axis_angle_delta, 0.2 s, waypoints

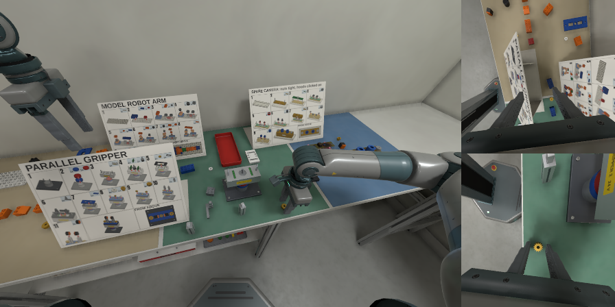R 430 -211 20, 0 0 -100, 100 9 0, 40. L 501 438 307, 0 0 -100, 98 21 0, 76. Base. Head 0 46. Camera 135 1 616, 69 0 -72, 0 -100 0

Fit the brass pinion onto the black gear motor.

right position: 0.0 0.0 -0.7; rotation: 0.27 -0.96 -0.07 0.2
left position: 0.0 0.0 0.0; rotation: 0.27 0.72 0.63 0.1
base: 0.0 0.0 0.0
